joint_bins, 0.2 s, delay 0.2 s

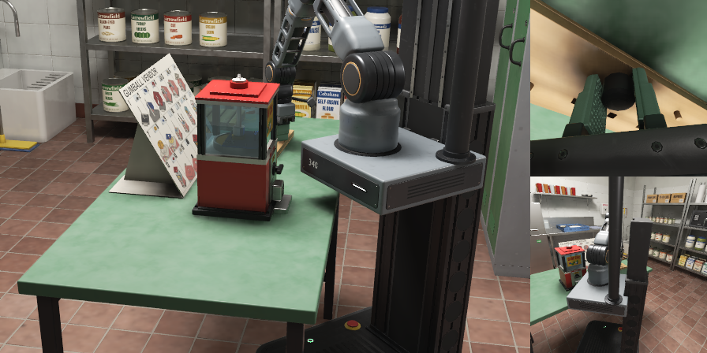R joints 97 49 100 0 31 -94, 5 -463 34, 0 0 -100, 6 100 0, 29. Torso joints 491. Base. Camera 1156 1261 718, -50 -78 -37, -84 53 2

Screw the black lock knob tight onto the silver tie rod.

128 109 134 128 142 127 1 128 128 128 128
